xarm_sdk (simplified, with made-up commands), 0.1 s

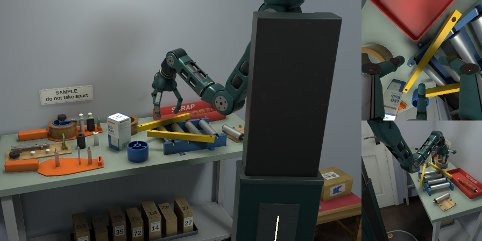R 392 361 112, -1 3 -100, -77 -64 -1, 79, tips 0 -49 153, 41 24 153, -41 24 153. Base. Camera -1199 275 743, 92 1 -39, 2 -100 1
arm.set_servo_cartesian([391.8, 361.1, 111.8, -179.3, 1.7, -50.4])
arm.set_gripper_position(457)
arm.move_thumb(0.0, -48.6, 152.6)
arm.move_index(41.2, 23.8, 152.8)
arm.move_middle(-41.4, 23.9, 152.7)
base.move(0.0, 0.0, 0.0)

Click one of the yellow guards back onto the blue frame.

arm.set_servo_cartesian([391.8, 361.1, 111.7, -179.3, 1.7, -50.5])
arm.set_gripper_position(479)
arm.move_thumb(0.0, -50.1, 152.6)
arm.move_index(43.3, 24.6, 152.7)
arm.move_middle(-43.1, 25.6, 152.6)
